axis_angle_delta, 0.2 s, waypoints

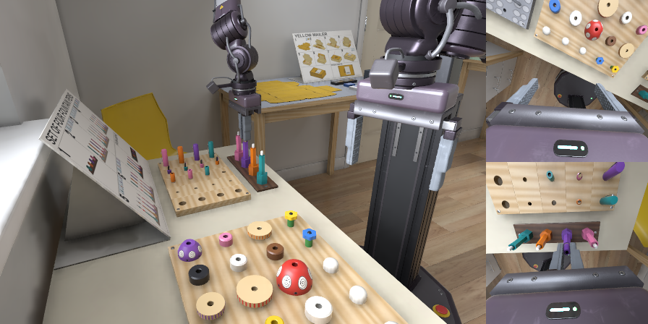R 267 -325 823, 0 0 -100, -32 -95 0, 11. L 420 143 928, 0 0 -100, 0 -100 0, 110. Camera 856 304 1133, -61 -67 -42, -73 69 -3

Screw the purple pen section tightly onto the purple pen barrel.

right position: 0.0 0.0 0.0; rotation: 0.02 0.04 1.00 1.3; gripper: 2.7
left position: 0.0 0.0 0.0; rotation: -0.47 -0.02 0.88 0.1
